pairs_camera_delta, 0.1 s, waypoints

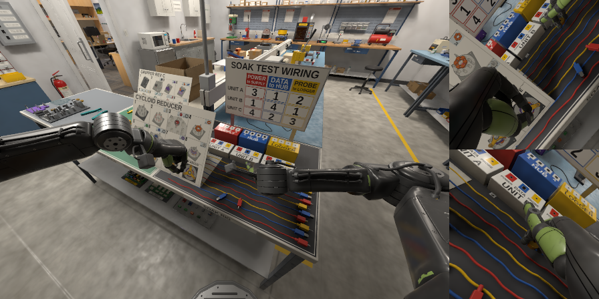R 106 132 559, -10 69 71, 29 -67 69, 0, tips 56 104 74, 20 86 126, 3 113 125, -14 88 122, -40 123 85. L -149 67 494, 0 74 67, -73 46 -51, 0, tips 14 -42 123, 17 -54 125, 6 -44 68, -10 -41 61, -22 -40 55. Base. Head 0 41. Camera 1396, 0 -75 -66

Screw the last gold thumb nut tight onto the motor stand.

R: position x=-8 y=+32 z=+12 rotation rx=+0.0 ry=+0.2 rz=+0.1 thumb thumb_x=-1 thumb_y=+1 thumb_z=+0 index index_x=-1 index_y=+1 index_z=+0 middle middle_x=+0 middle_y=-3 middle_z=+0 ring ring_x=+1 ring_y=+1 ring_z=+0 little little_x=+0 little_y=+0 little_z=+1 | L: position x=+0 y=+0 z=+0 thumb thumb_x=+1 thumb_y=-3 thumb_z=-1 index index_x=+1 index_y=+2 index_z=-1 middle middle_x=+0 middle_y=+0 middle_z=-1 ring ring_x=+0 ring_y=+0 ring_z=+0 little little_x=+1 little_y=+0 little_z=+0 | base forward=+0 left=-1 turn_left=+0.0 | head pan=+0.1 tilt=-0.1
